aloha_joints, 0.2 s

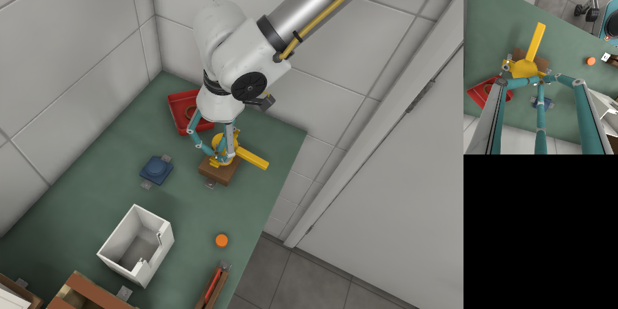R joints 43 104 -90 120 73 -45 -37, 242 -580 108, 0 0 -100, 49 87 0, 11, tips 0 -10 199, 11 6 199, -11 7 199. Torso joints 544. Base. Camera 220 -203 674, -1 -55 -83, -99 -9 8
[0.745, 1.814, -1.571, 2.103, 1.266, -0.794, -0.647, 0.06, 0.000, -0.010, 0.199, 0.011, 0.006, 0.199, -0.011, 0.007, 0.199, 0.544, 0.000, 0.000, 0.000]

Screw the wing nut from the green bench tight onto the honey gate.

[0.742, 1.806, -1.576, 2.093, 1.262, -0.785, -0.647, 0.00, 0.000, -0.003, 0.197, -0.001, 0.001, 0.195, 0.000, 0.001, 0.195, 0.544, 0.000, 0.000, 0.000]
